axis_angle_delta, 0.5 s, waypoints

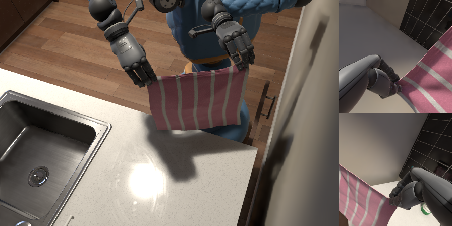R 469 -445 1229, 26 27 -93, 96 -10 24, 0, tips 16 37 125, 24 49 124, 6 49 126, -13 48 121. L 531 -200 1225, 82 7 -57, -57 18 -80, 0, tips 17 -36 124, 24 -50 125, 6 -48 125, -13 -47 121. Camera 990 -549 1817, -55 15 -82, 38 92 -8

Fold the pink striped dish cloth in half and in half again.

right position: 1.3 -0.5 -1.4; thumb: 0.1 1.7 -0.6; index: -0.1 -0.7 -0.3; middle: 0.0 -0.6 -0.3; ring: 0.0 0.0 0.0
left position: 1.4 -0.3 -1.4; rotation: 0.92 0.31 0.24 0.1; thumb: 0.1 -1.4 -0.5; index: -0.1 0.9 -0.3; middle: 0.0 0.4 -0.3; ring: 0.0 0.0 0.0
